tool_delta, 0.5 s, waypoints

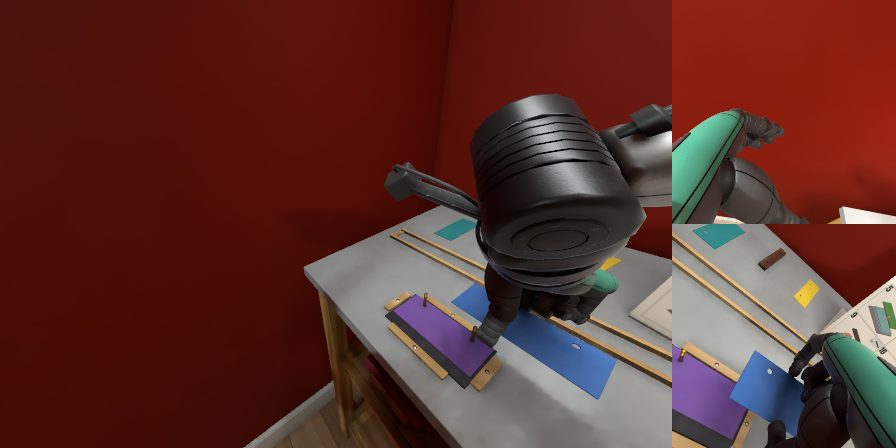R 176 234 178, 1 100 -1, 84 0 55, 31, tips 15 16 108, 16 79 109, 6 45 63, -10 43 56, -22 42 50. L -303 -14 145, 55 57 62, 79 -9 -61, 96, tips 15 12 123, 21 -106 124, 4 -106 125, -13 -107 122, -28 -104 102. Base. Head 14 6. Camera 319, -4 46 89, 100 9 0

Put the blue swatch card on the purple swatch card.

R499499499500500500485t500507498i501493499m500500500r500500500l500500500 L500501499500500500500 B549557509
